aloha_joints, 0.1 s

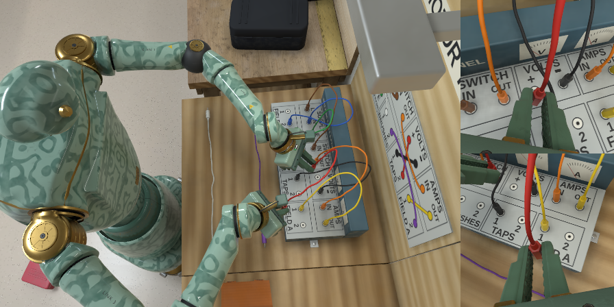R joints 97 49 -94 109 79 -63 54, 589 -161 163, 55 29 -78, 53 -85 5, 12. L joints 89 8 -89 66 70 -62 58, 689 -30 124, 60 -27 -75, -45 -89 -4, 12. Torso joints 283. Base. Camera 513 -391 1109, -5 39 -92, 100 -6 -8
[1.560, 0.136, -1.546, 1.152, 1.220, -1.088, 1.006, 0.11, 1.698, 0.854, -1.632, 1.908, 1.387, -1.105, 0.935, 0.11, 0.283, 0.000, 0.000, 0.000]

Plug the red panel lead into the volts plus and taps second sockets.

[1.514, 0.088, -1.539, 1.044, 1.125, -0.973, 1.005, 0.00, 1.608, 0.860, -1.606, 1.890, 1.214, -0.982, 0.998, 0.00, 0.283, 0.000, 0.000, 0.000]
